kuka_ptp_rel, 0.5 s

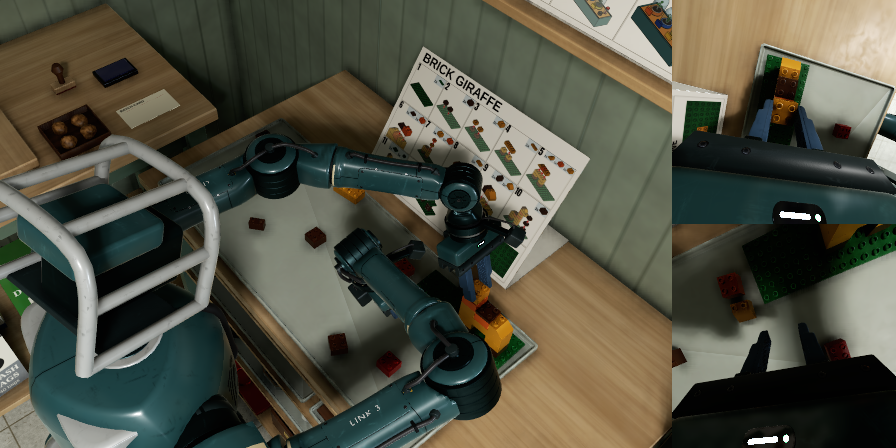R joints 104 11 -110 100 -99 71 -88, 466 13 71, 34 0 -94, -1 -100 0, 40. L joints 97 -2 -96 46 111 -74 -36, 584 -79 133, 5 -34 -94, -99 -14 0, 30. Torso joints 336. Base. Camera -1 -532 1140, 35 54 -77, 83 -55 -1

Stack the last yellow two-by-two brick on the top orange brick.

R: PTP_REL {A1 -0.11, A2 0.05, A3 -0.02, A4 -0.25, A5 0.07, A6 -0.09, A7 -0.29}
L: PTP_REL {A1 -1.52, A2 -0.60, A3 -0.05, A4 -1.09, A5 -0.67, A6 0.71, A7 -1.15}
L: GRIP(0.2)
